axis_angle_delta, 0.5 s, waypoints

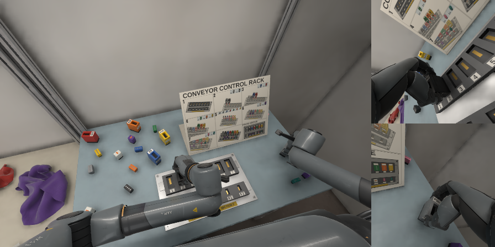R 409 -555 930, 1 0 -100, 57 -82 1, 49, tips 16 13 124, 26 79 125, 6 80 124, -13 40 62. L 373 -50 954, -4 33 -94, -100 -8 2, 49, tips 17 -14 124, 27 -80 125, 6 -80 125, -14 -43 56. Base. Camera 124 -15 1599, 60 -13 -79, -20 -98 0

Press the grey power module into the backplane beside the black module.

right position: 0.0 0.0 1.3; rotation: -0.81 -0.57 0.14 0.1; gripper: 3.5; thumb: 0.5 4.6 -1.6; index: -0.2 -2.5 -0.6; middle: 0.0 -2.3 -0.7; ring: 0.0 0.1 -0.4
left position: -0.1 0.0 -1.1; gripper: 3.5; thumb: 0.6 -4.7 -1.7; index: -0.2 2.5 -0.5; middle: 0.0 2.4 -0.8; ring: 0.0 0.0 0.0
base: 0.0 0.0 0.0
